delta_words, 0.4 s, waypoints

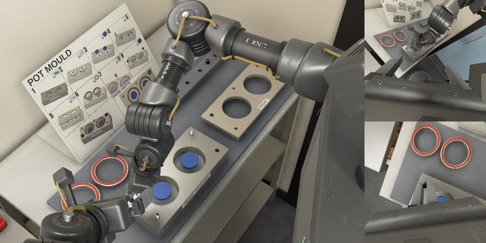R -148 1061 634, -36 93 1, 3 -1 100, 10. L -128 767 438, 23 66 72, 95 -32 0, 110. Base. Camera 2001, -1 78 63, 100 1 0

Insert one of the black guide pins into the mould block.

R down 10 close 10 L right 0 B500500500
